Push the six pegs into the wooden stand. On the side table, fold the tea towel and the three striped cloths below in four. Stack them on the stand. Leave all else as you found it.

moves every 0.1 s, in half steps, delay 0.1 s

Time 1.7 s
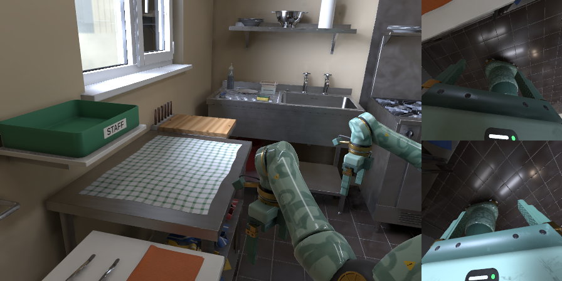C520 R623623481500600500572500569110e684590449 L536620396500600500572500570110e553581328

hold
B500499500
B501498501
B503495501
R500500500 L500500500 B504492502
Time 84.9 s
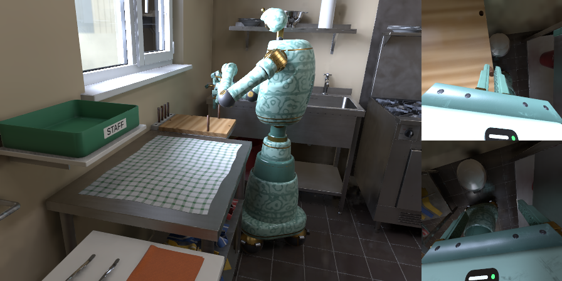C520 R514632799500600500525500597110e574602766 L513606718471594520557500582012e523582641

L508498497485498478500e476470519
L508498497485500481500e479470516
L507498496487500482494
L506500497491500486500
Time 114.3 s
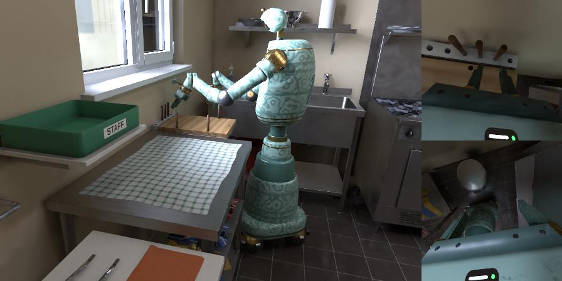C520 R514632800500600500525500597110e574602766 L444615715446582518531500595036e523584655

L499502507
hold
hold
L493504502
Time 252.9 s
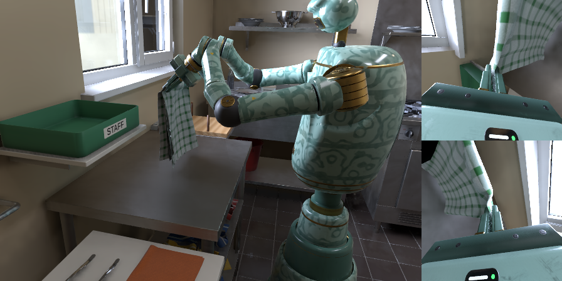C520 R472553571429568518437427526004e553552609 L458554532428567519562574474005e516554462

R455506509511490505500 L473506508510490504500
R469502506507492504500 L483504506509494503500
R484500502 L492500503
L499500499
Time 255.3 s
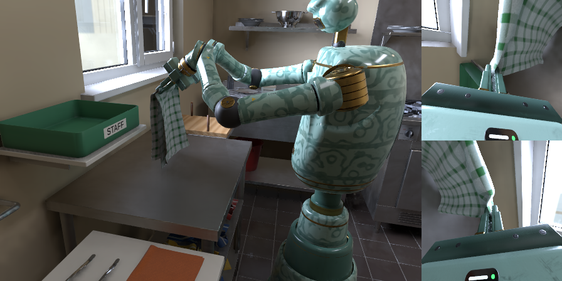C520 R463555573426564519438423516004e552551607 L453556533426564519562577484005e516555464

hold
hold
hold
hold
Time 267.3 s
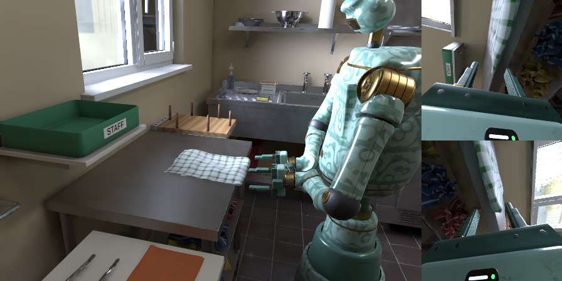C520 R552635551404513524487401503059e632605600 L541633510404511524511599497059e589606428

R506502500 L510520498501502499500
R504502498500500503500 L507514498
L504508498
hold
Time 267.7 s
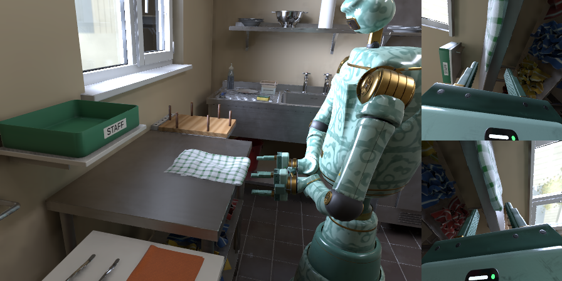C520 R553636551404511525490401502059e633605599 L543637510404511525511599498059e591606428

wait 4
R499498501
hold
hold
R500500500
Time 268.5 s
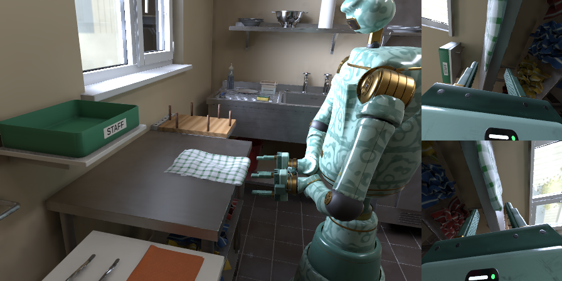C520 R553636551404511525490401502059e633605599 L543637510404512525511599498059e591606428

hold
L499500501
R492500503 L492500503
R479498508e482494505 L482498505
R468496511e475492506 L469496506
R461496515500500500497e475492506 L461496509500500500497
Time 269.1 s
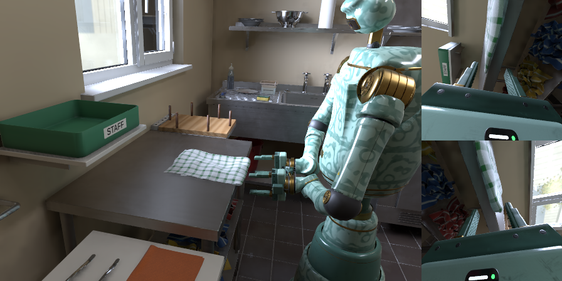C520 R550635552404510525490401502059e631605600 L540637511404511525511599498059e590606428

R458498515e475490506 L459498511
R461498515 L459496511
R471496511 L469496506
R480498506 L480498503
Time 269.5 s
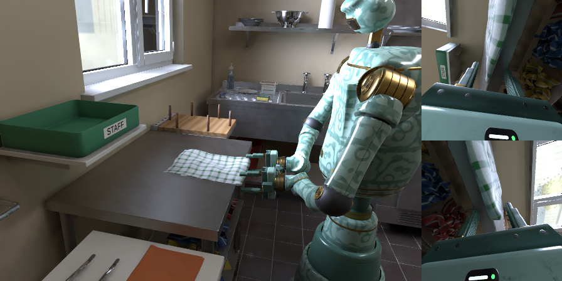C520 R541635555404510525490401502059e626603601 L531636513404511525511599498056e586605431

R490498502 L492500503
hold
L500498500
R501500501
hold
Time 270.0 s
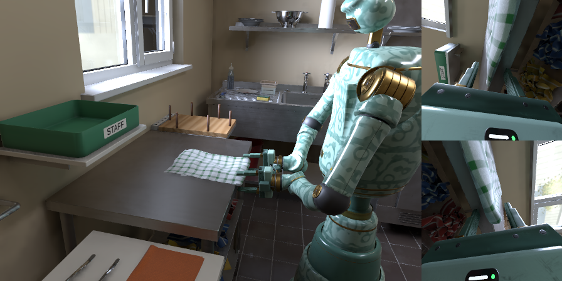C520 R539635556404511525490401503056e624602601 L530636513404512525511599498056e584605432

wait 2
R500498500500500500460 L501500499500500500460
R500498500500500500460 L501500499500500500460
R500500500500500500460 L500500500500500500460
L500498500500500500473
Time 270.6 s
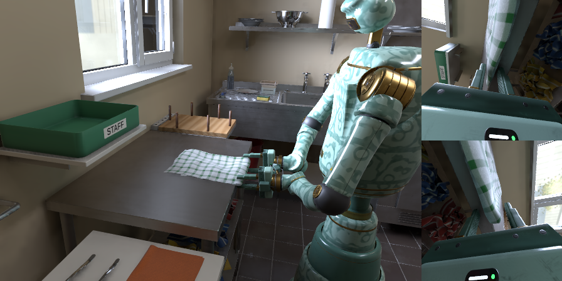C520 R539635556404511525490401503056e624602601 L530636513404512525511599498016e584605431

hold
R501498499500500500464
hold
hold
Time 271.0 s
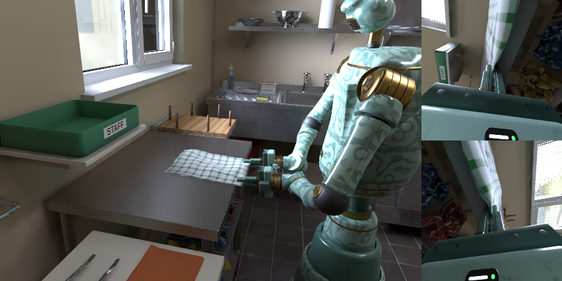C520 R539635556404511525490401503004e624602601 L530636513404512525511599498004e584604431

hold
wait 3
R501482501500500497500 L500484500498500496500
R499464501498500493500 L497464500497500494500
R494446503498500490500 L490446502497500492500e481488488
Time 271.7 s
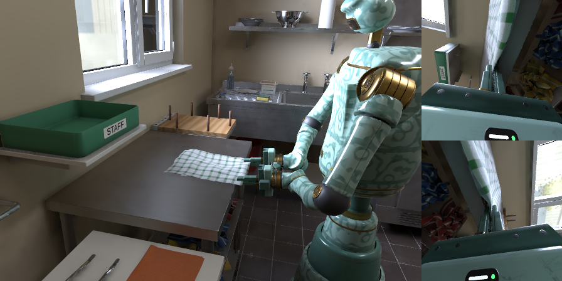C520 R540632556404512525488401503004e625602602 L530634513404514525513599497003e584604431

R487434505498500490500 L482434505498500490500e476486491
R475430506498500490500 L473432508497500489500e473484496
R465434508497500489500 L465434508497500489500e472484503
R458438509496500490500 L461438509498500490500e469484509
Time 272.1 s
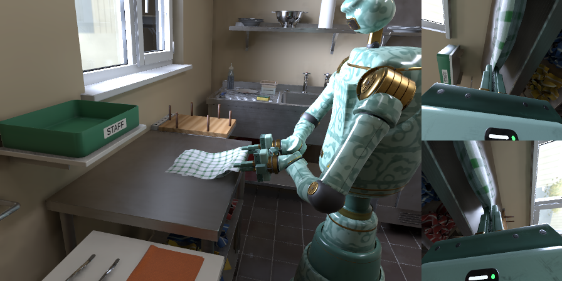C520 R535619557405520524480402504004e622599606 L525620514405521525521598494003e579601429

R456438511497500492500 L459440511498500490500e468484513
R456438511498500490500 L458438512498500490500e468484516
R458438509500500492500 L459438511497500492500e466482518
R458438509498500493500 L459438511498500493500e465480519
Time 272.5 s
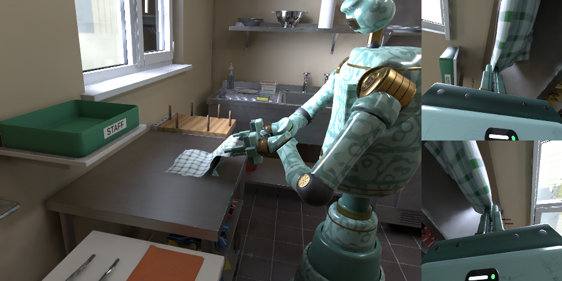C520 R526605559407528524473404507004e615594608 L515607517407529524528596493003e572598431

R456438511497500494500 L456438511500500494500
R456440511498500496500e459472500 L455440512500500494500
R454440511498500496500e458468498 L454442511498500496500
R452440512498500496500e459468497 L454440511498500496500
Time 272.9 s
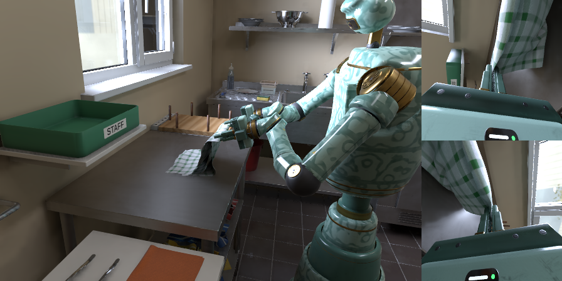C520 R516592562408532524469405508004e607589608 L505594519409533524532594492003e565593436

R454442511500500494500 L454440511497500494500
R454442511498500493500 L454442511498500493500
R452442512 L452442512500500494500
R452442510498500496500 L451442511498500496500
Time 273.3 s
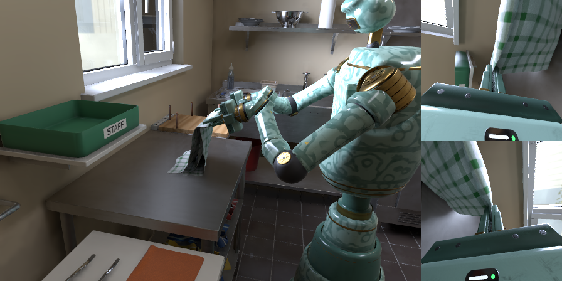C520 R507581564410536524465407509004e598583607 L496583522410537523536593491003e558587442

R454442511500500494500 L454442511498500496500
R454440511498498493500 L454440511500500494500
R454440511 L454440511500500494500
R454440511498500496500e464450491 L454440511e469448523
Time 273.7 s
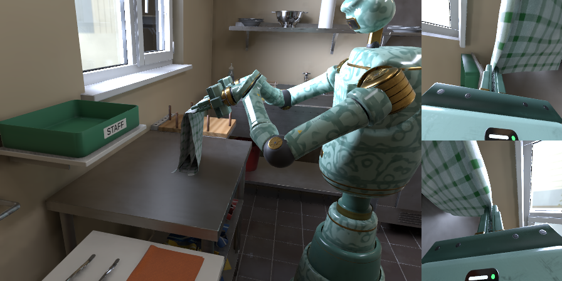C520 R495567567411540523461409510004e589574604 L484569525412541522540591490003e551578449

R455440512 L455438509500500497500
R455438509500500497500 L455438509500502497500
R455440509500500497500 L455440512500502497500
R455438509 L455438509499500499500
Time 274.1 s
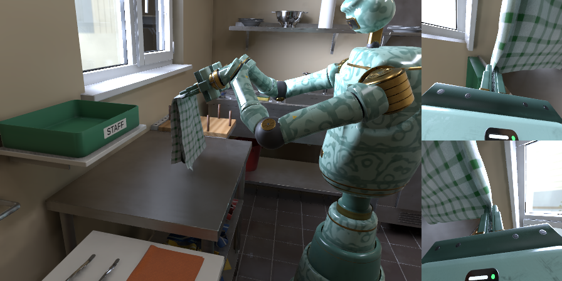C520 R484554569413543523458410510004e581564601 L473556527413544523542590489003e545567454

R455440512499500499500 L455438509499500499500
R455440512499500499500 L455440509500500497500
R455438509500500497500 L455438509
R455438509500500497500 L455438509500500497500
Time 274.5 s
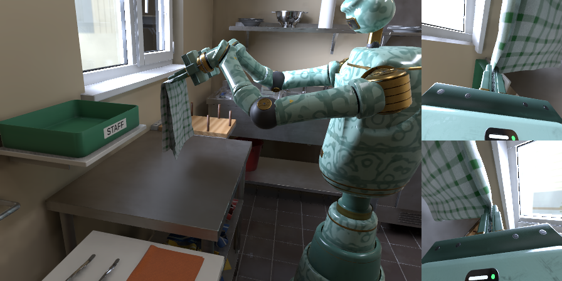C520 R474541572413545523457411511004e575552596 L463543530414546522545589489003e541554461

R455440509 L455440509
R461446509499500499500 L461444509
R466452509 L465452508500500500500
R475462506500500500500 L473462505
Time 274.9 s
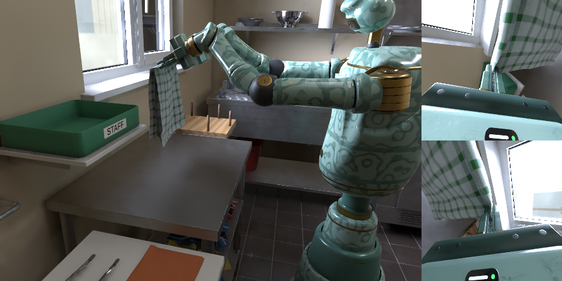C520 R464529574414547522455412512004e571538589 L453531532415547522546588488003e540540469

R482472505501500499500 L480472503500500500500
R490484502 L490484502
hold
hold
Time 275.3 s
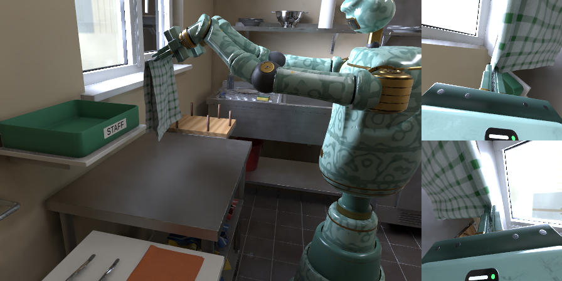C520 R461524575415548522454412512004e569530583 L449526533415548522546588488003e542531474

hold
hold
hold
hold
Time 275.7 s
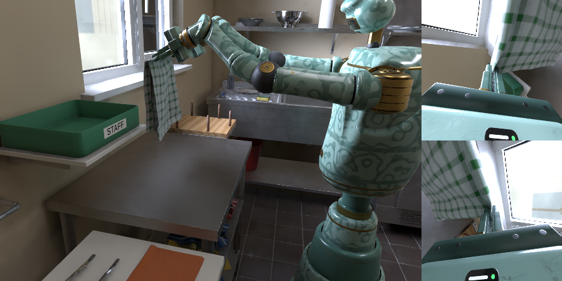C520 R461524575415547522454412512004e569530583 L449526533415548522546588488003e542531474

hold
hold
hold
hold
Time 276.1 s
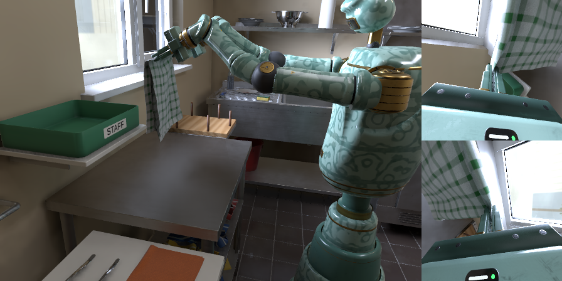C520 R461524575415547522454412512004e569530583 L449526533415548522546588488003e542531474

hold
hold
hold
hold
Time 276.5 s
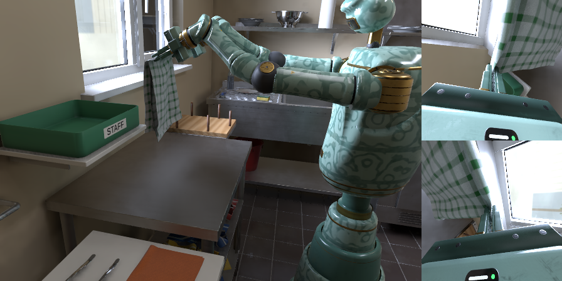C520 R461524575415547522454412512004e569530583 L449526533415548522546588488003e542531474

hold
hold
hold
hold
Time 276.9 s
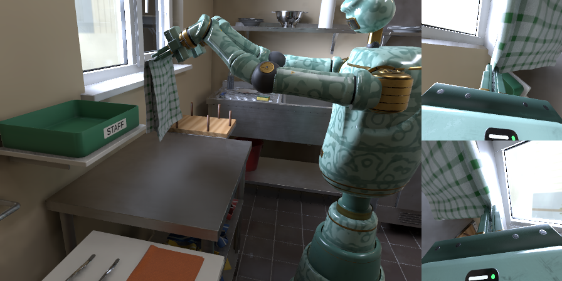C520 R461524575415547522454412512004e569530583 L449526533415548522546588488003e542531474

hold
hold
hold
hold
hold
